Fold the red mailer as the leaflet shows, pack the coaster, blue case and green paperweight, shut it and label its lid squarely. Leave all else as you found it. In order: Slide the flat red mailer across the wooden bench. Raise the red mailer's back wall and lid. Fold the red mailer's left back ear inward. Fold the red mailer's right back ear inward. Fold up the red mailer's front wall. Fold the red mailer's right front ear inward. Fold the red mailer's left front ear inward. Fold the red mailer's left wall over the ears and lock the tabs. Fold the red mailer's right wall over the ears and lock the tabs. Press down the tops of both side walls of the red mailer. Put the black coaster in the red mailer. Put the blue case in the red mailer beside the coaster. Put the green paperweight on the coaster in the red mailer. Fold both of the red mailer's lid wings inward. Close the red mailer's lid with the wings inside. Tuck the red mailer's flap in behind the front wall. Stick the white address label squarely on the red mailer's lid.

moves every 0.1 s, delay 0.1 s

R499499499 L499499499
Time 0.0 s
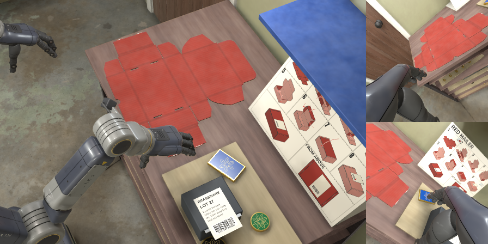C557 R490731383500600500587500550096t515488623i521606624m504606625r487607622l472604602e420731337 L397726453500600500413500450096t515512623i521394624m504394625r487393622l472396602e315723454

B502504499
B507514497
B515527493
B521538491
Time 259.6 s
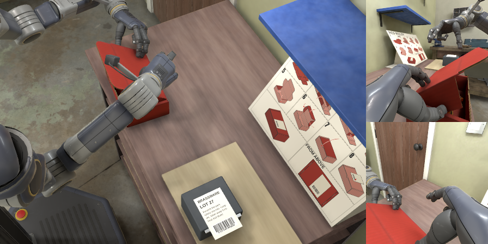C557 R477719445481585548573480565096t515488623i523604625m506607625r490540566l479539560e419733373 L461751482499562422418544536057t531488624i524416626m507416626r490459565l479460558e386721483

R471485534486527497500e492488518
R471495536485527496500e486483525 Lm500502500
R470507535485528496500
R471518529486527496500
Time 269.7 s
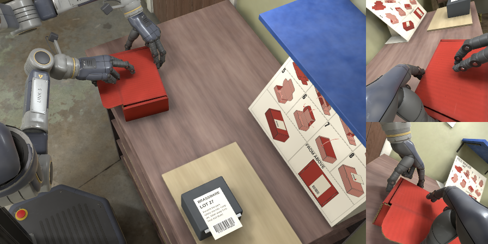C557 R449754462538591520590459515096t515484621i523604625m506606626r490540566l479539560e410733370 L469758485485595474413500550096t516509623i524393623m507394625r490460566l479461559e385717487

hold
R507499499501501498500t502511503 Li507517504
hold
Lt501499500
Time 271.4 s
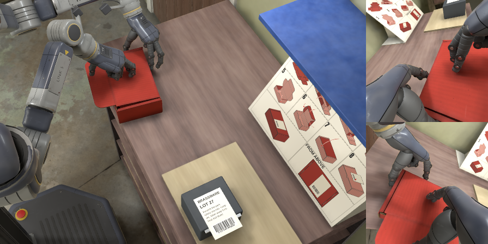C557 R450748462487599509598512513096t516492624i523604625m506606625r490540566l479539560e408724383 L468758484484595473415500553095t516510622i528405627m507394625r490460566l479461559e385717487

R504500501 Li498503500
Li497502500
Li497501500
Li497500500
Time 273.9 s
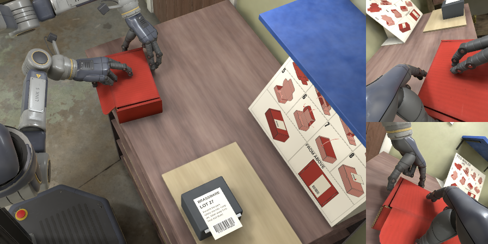C557 R447756462537591519591460513096t515486622i523604625m506607625r490540566l479539560e409732371 L467758483484595473415500553096t516509623i524395624m507394625r490460566l479461559e384717486

Rt500504501 Lt500501501
Lt499503501
R501503498500500497500 Lt499503500
R500506498502500495500t499502501
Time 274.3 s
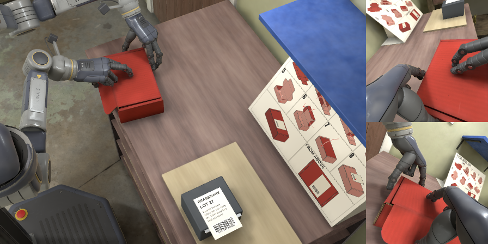C557 R447756462538591518591460513096t516488623i523604625m506607625r490540566l479539560e409733371 L467758484484595473415500553096t516511623i524394624m507394625r490460566l479461559e384717486

R500507498502500494500
R502506499501500495500
Rm500499500 Li501500500
R503501499
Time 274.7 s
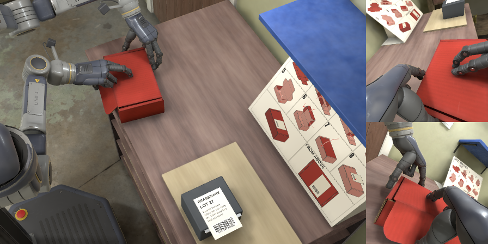C557 R447758462543588521588454512096t514486622i523604625m506608625r490540566l479539560e409733370 L467758484484595473415500553096t515512623i523393624m507394625r490460566l479461559e384717486

R502501499500500499500m500498501
Rt500506502i501502499 Li501502500
Rm501497501 Li501502501
Rt501507502i500502499 Li501502501
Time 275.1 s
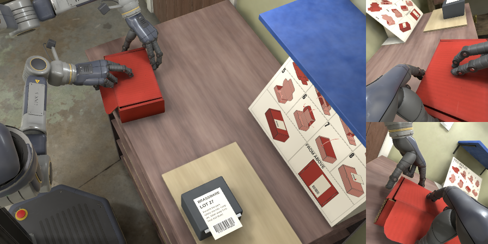C557 R448758462544587521587453512096t514486622i524604625m506608625r490540566l479539560e410733370 L467758484484595473415500553096t515512623i523393624m507394625r490460566l479461559e384717486

R503499499
R505491498502500502500t501507502 Li502503501
R508482499504499504500i500504498m500497500e499502497 Li502504501
R511475500503499504500t501509503i500504499m500499500e498499501
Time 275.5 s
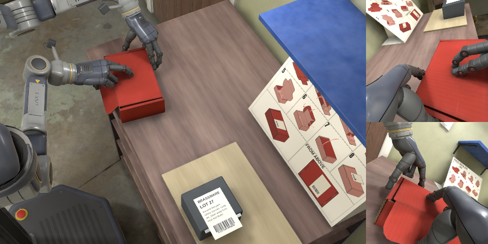C557 R448756462542588522588455512096t515485622i523602625m507605626r490540566l479539560e409734369 L467758484484595473415500552096t515512623i523391623m507394625r490460566l479461559e384718486

R512472501501500503500t501511504i500499500m500497500 Li502506502
R514472503500501503500t500513504i500499500m500499500
R515476503499502504500t500518504i500495501m500496500r500500498l500500498 Li503507502
R519485504498501504500t501524504i500493502m500493500r500500497l500500497 Li503508503
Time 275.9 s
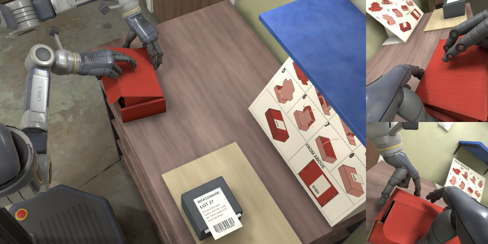C557 R453745464537590524591460512096t514488623i523602625m507603626r490540566l479539559e409732373 L467758484484595473415500552096t515512623i522391623m507394625r490460566l479461559e384717486

R521494504499501504500t501524504i500493502m500493501r500500497
R517503503502500504500t501528503i500492502m500493501r500500497l501500498 Li504509503
R511510501504499505500t501521502i500496501m500496501r500500497l501501498 Li505510503
R506513498508498506500t502510500i500499500m500499500r500501497l501501498 Li505509502
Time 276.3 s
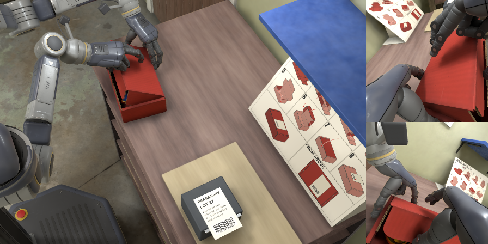C557 R458743466531592523593466513072t514506627i523593628m507594626r490540560l479539556e411731375 L467758484484595473414500552096t515512623i522393624m507394625r490460566l479461559e384717486

R503513496512497506500t502503499i500502499m500502499l500500498 Li504509502
R501510495515496507500t501502499i500501499m500501499r499501499l500501498 Li502510503
R501508495516496509500t501506499i500498499m500498499
R501506495516496510500t501510500i500496500m500496500 Li501508502
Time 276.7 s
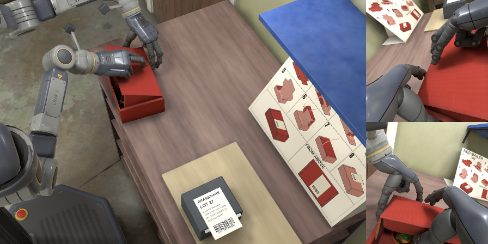C557 R459748466519589541596474513072t514506626i523593627m507594626r490542557l479541553e413736365 L467758484484595473415500552096t515512623i525399626m507394625r490460566l479461559e384717486

R501504495515497510500t502513500i500495500m500495500r500500502 Li500508501
R502502496510499507500t503515499i500495500m500494500
Rt503514499r500501500 Li500509502
Rt503512499i500499499m499497499l499500499 Li500508502
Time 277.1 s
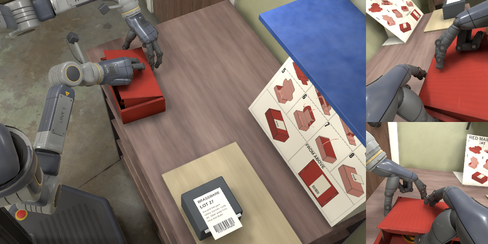C557 R457749465509583555597481514065t512508625i523586627m507590626r490542558l479541553e415738359 L467758483484595473415500552096t515512623i525400625m507394625r490460566l479461559e384717486

Rt503506500i500503499m499500500r499501498 Li499508502
R503503498t502503500i500505499m499502500 Li499509502
Rl500500499
Rt502502500i500503500m500502500 Li500507501
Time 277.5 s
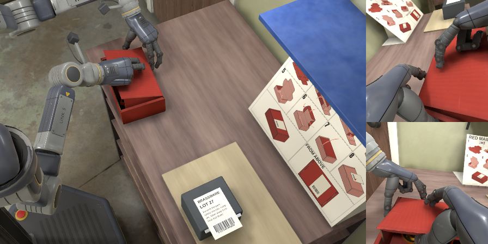C557 R458749465509583555597481513069t513506624i523589626m506591625r490543556l478541551e415738359 L467758483484595473415501552096t515512623i524401626m507394625r490460566l479461559e384717486

Rt502502500i500503500m500502500r500500501l500500501
Rt502501500m500503500r500499502l500499502
Ri500502500r500499504l500499503 Li500508502
Rt503500501i501499500m500498500r500498508l500498509 Li500509502
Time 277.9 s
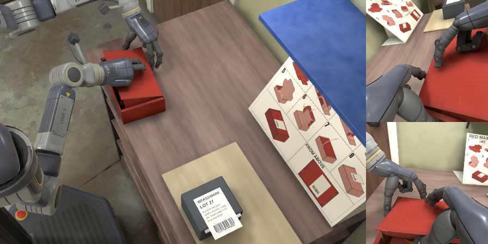C557 R458750465508583555597482513077t512501624i523593626m506594625r490542558l479541552e415738359 L467758483484595473415501553096t515512623i523402626m507394625r490460566l479461559e384717486

Rt504501501l500498509 Li500508501
Rr500499506l500499507 Li500505501
Rt505506501l500500505
Rt505508501r500500503 Li501505501
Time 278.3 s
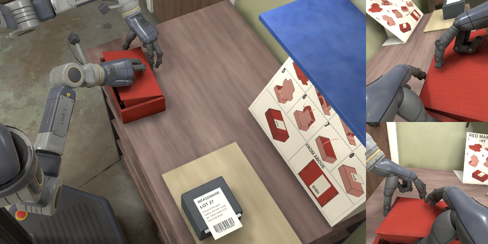C557 R458750465508583555598482513081t513496624i524592626m506592625r490540565l479539560e415738359 L467758483484595473415501552096t515512623i522404627m507394625r490460566l479461559e384717486

Rt505509501 Li501503500
Rt506510501
Rt506510501 Li501504501
Rt506510501l499500501 Li501506502
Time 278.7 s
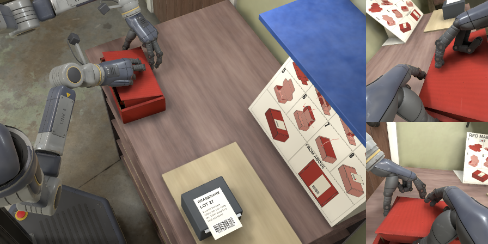C557 R458750465508583555598482513079t514498624i524592626m506592625r490540567l479539562e415738359 L467758484484595473415501552096t515512623i522403626m507394625r490460566l479461559e384717486

Rt506511501l499500500
Rr500500499 Li502504500
Rt505511501l500500499 Li502503500
Rt505511501 Li502501500
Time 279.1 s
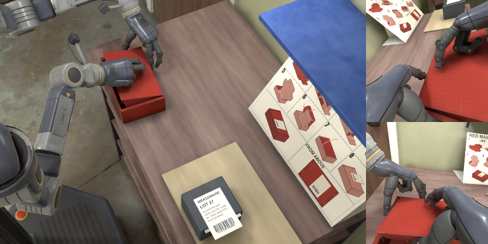C557 R458750465508583555597482513078t515499624i524592626m506592625r490540567l479539561e415738359 L467758484484595473415501552096t515512623i523403626m507394625r490460566l479461559e384717486

Rt505512501
hold
Rt505512501l499500499 Li502505501
Rt505512501
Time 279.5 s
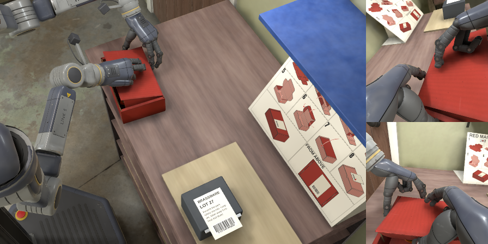C557 R458750465508583555597482513077t515500624i524592626m507592625r490540566l479539560e415738359 L467758484484595473415500552096t515512623i523401626m507394625r490460566l479461559e384717486

Rt505513501m499499500
hold
hold
R495500496490499505500t505506502i500506500m500506500r500499500
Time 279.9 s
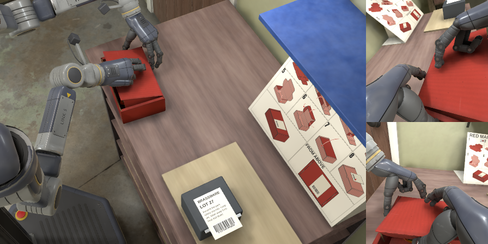C557 R458750465508583556597482514076t515501624i524592626m506592625r490540566l478539560e415738359 L467758484484595473415500552096t515512623i523401626m507394625r490460566l479461559e384717486

R488501493480497508500t505499502i499509500m500514500
R487506496474499507500t503495501m499513500l501500500
R490511499471501504500t501493499i500505499m497508500e489477544 Li500504501
R494509501474501502500t497491498i500504499r500501500 Li499504501
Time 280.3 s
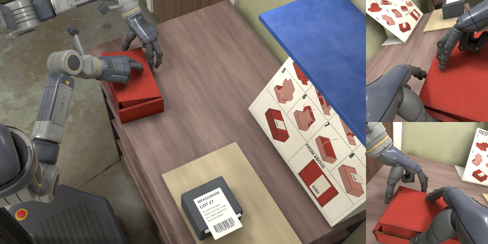C557 R453751463500596528598494519091t520499626i523601626m508608625r490540566l479539560e411732373 L467758483484595473415500553096t515512623i525403626m507394625r490460566l479461559e384718486

R497509500479501501500t496492498m496499501 L499496500501501500500t500490501i499503501m499505500
R500508498488501501500t496495499m496495502 L500477505501504499500t500483501i499498499m499513500
R501505497m496492502 L498458513501508498500t500484501i500496499m500513501
R501497496m496491502 L484459521501510497500t500493501i500495499m500512501
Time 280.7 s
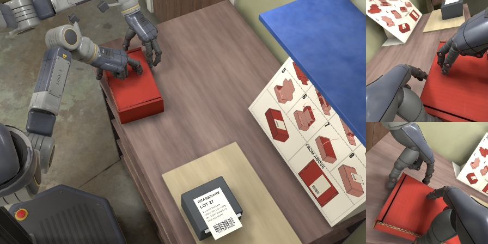C557 R452753463502600505598497520096t516490624i523604625m507613623r490540566l479539560e411726381 L466751486484595475417501556081t515499624i523403626m506403625r490460566l479461559e385713490

R500487497m497489503 L468470527501510498500t500497500m500505500
R499478499m499491502 L458477530501509498500m500500499e481486512
R499476499m502499500 L455481530501510498500t500492500i500504501m500501500e479486510
R500485499 L455484529501510498500t499500500i500502500m500503500e478483511
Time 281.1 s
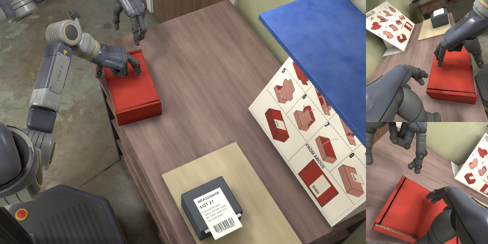C557 R452746463500600504598499519096t515490624i523604625m504602626r490540566l479539560e410724384 L452739498484596479427502568074t516494624i523399626m506410625r490460566l479461559e378707494

R500494499 L459486526500509498500i500510499m500503500e476477513
Rm501501500 L474492516500505499500i500509499e484482509
Lt500501500i500509499
R500500498 Lt501491500i500499501m500505500r500500499l500500499
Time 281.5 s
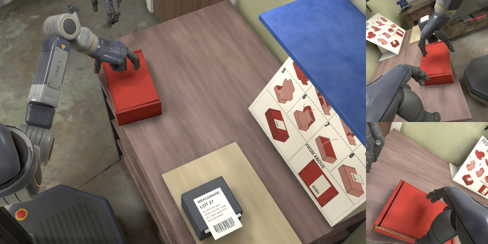C557 R452744463500600504598500519096t515490624i523604625m506604626r490540566l479539560e410724385 L438734508485597481434504575067t515494624i523410625m506413625r490460566l479461559e370701498

Lt501500500i500502500m500500501r500501500l501500500
L500499498t500502500m500499500
Lr500500501l500500501
L499499499
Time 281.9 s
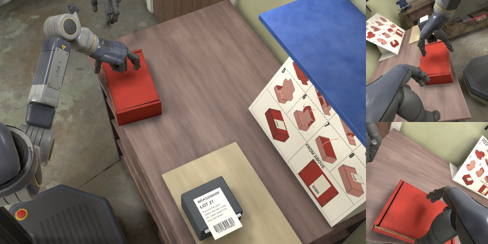C557 R452744463499600504598500519096t515490624i523604625m506604626r490540566l479539560e410724384 L438734508484597481434504575064t515492625i523413625m506413625r490460566l479461559e371701498

hold
R499499498
hold
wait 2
R510482478501506504500t500511501i500490501m500493500 L488504479503504496500t500509500i500492500m500492500e478506494
